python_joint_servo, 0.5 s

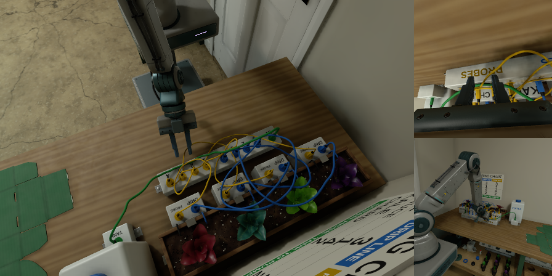R joints 28 39 16 120 14 -24 -22, 629 -142 56, 69 -16 -70, 22 98 -1, 30. Torso joints 459. Camera 891 -186 714, -37 18 -91, 43 90 0
arm.servo_j([0.491, 0.685, 0.288, 2.100, 0.239, -0.427, -0.382])
arm.gripper.move(0.030)
torso.move(0.459)

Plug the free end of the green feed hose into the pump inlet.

arm.servo_j([0.483, 0.699, 0.282, 2.079, 0.243, -0.421, -0.385])
arm.gripper.move(0.000)
